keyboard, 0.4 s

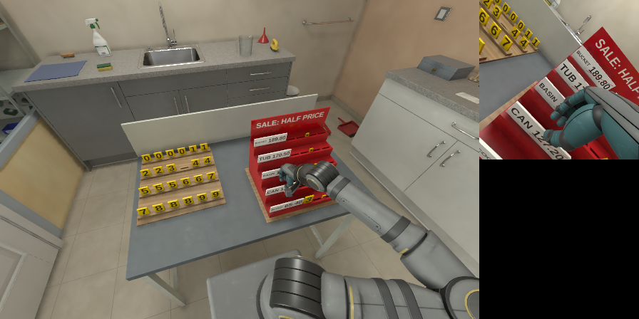R 163 556 428, -2 99 11, -30 -11 95, 17, tips 13 24 104, 18 54 106, 3 54 105. Base. Head -17 46. Camera 702, 0 72 70, 100 0 0

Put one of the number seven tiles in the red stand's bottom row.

> a95 r12 w6
